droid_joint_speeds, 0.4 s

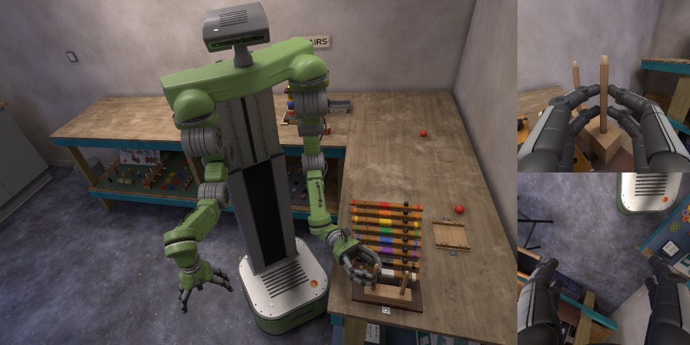R joints 28 -36 92 62 106 164 -12, 387 -361 102, 0 0 -100, 0 100 0, 126, tips 18 -74 147, 18 74 147, -18 74 147, -18 -74 147. L joints -26 -32 39 85 82 37 -12, 575 107 110, 99 11 1, 11 -99 0, 7, tips 19 11 146, 18 -11 147, -18 -11 147, -18 12 146. Torso joints 696. Base. Camera 963 -277 955, -75 21 -62, 38 91 -15

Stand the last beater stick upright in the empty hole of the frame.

[0.00, 0.00, 0.00, 0.00, 0.00, 0.00, 0.00, 0.00, 0.000, 0.000, 0.000, 0.000, 0.000, 0.000, 0.000, 0.000, 0.000, 0.000, 0.000, 0.000, 0.00, 0.05, -0.07, -0.03, -0.09, 0.00, 0.11, 0.92, 0.000, 0.030, 0.011, 0.000, -0.041, 0.016, 0.000, -0.041, 0.016, 0.000, 0.039, 0.016, 0.000, 0.000, 0.000, 0.000]
